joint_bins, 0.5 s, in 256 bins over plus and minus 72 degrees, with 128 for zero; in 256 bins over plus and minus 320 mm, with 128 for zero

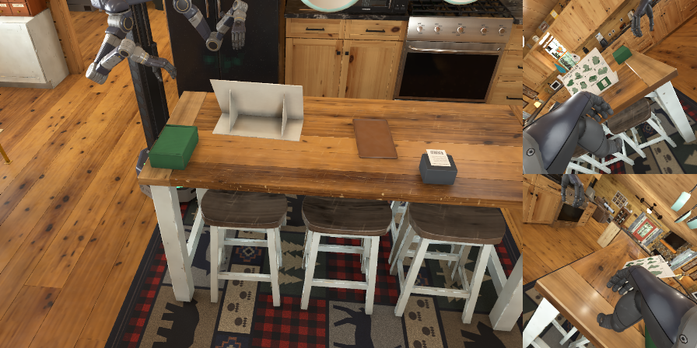R joints 76 50 -62 109 83 -80 -30, 428 -235 169, 18 20 -96, 63 73 26, 52, tips 14 14 125, 21 80 126, 4 80 126, -13 81 122, -28 83 109. L joints 51 36 -21 103 69 -107 -43, 428 261 173, 16 -20 -97, -60 76 -26, 47, tips 15 -16 124, 21 -78 126, 4 -78 125, -13 -78 121, -28 -80 109. Torso joints 657. Base. Camera 2172 -1427 1170, -53 57 -62, 74 67 -2

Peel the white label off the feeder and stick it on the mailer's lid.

128 128 128 128 128 128 128 138 128 128 128 128 128 128 128 128 128 128 128 128 128 128 128 128 128 128 128 128 128 128 126 128 128 128 128 128 128 128 128 128 128 128 128 128 128 128 128 147 153 120
